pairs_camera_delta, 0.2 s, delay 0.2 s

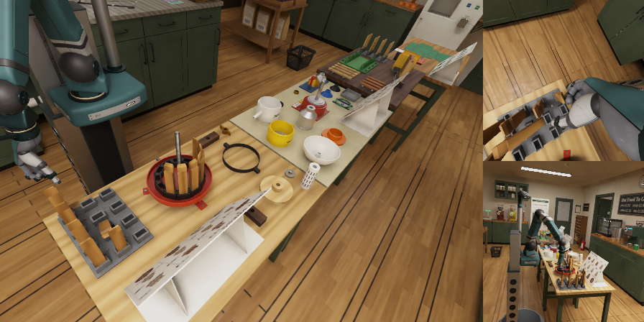R -522 53 671, 47 78 42, -83 22 52, 18, tips 15 29 127, 23 62 91, 5 63 94. Base. Camera 1585, 13 -69 -71

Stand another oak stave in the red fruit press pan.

position x=-19 y=+18 z=+11 rotation rx=+2.0 ry=+16.5 rz=+16.1 grip=+1 thumb thumb_x=+1 thumb_y=+0 thumb_z=+0 index index_x=+0 index_y=+0 index_z=+0 middle middle_x=+0 middle_y=+0 middle_z=+0
